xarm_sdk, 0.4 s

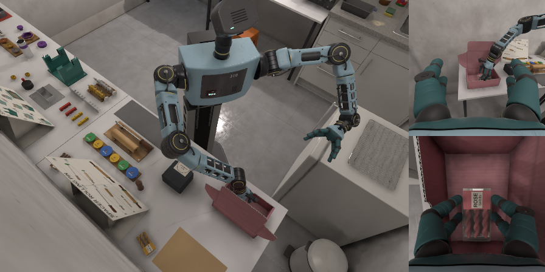R 531 15 64, 27 20 -94, 58 -81 0, 48, tips 19 -32 131, 19 32 131, -19 34 131, -19 -34 131. L 452 349 338, 40 -91 -7, -91 -40 5, 112, tips 19 66 131, 19 -66 131, -19 -66 131, -19 66 131. Base. Camera 817 -349 1253, -50 21 -84, 29 96 7
right.set_servo_cartesian([531.2, 15.3, 64.4, -179.9, -19.8, 35.4])
right.set_gripper_position(362)
right.move_thumb(18.6, -32.1, 131.1)
right.move_index(18.6, 31.6, 130.7)
right.move_middle(-18.6, 33.5, 131.4)
right.move_ring(-18.6, -33.9, 131.5)
left.set_servo_cartesian([452.5, 349.2, 338.2, 144.6, -84.8, -30.7])
left.set_gripper_position(850)
left.move_thumb(18.6, 66.1, 131.0)
left.move_index(18.6, -66.2, 131.0)
left.move_middle(-18.6, -66.2, 131.0)
left.move_ring(-18.6, 66.2, 131.0)
base.move(0.0, 0.0, 0.0)

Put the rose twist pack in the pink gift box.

right.set_servo_cartesian([530.7, 15.5, 42.0, -180.0, -20.0, 35.5])
right.set_gripper_position(364)
right.move_thumb(18.6, -31.9, 131.0)
right.move_index(18.6, 32.0, 130.8)
right.move_middle(-18.6, 20.5, 129.4)
right.move_ring(-18.6, -21.4, 129.5)
left.set_servo_cartesian([452.1, 349.0, 338.4, 145.2, -84.8, -31.4])
base.move(0.0, 0.1, 0.0)
